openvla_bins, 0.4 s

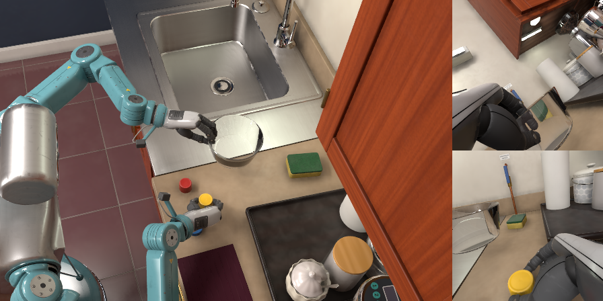R -54 140 1399, -3 -29 96, 100 5 5, 21, tips 15 20 124, 16 69 125, 6 44 72. L -47 -29 1424, 64 53 56, -76 32 56, 0, tips 15 -40 124, 21 -57 124, 4 -54 125. Camera 1266, 7 -56 -83

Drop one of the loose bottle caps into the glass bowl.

139 83 83 135 108 101 15 128 129 127 128 127 128 128 128 124 128 128 128 128 128 128 0 128 128 128 128 128 128 128 128 128
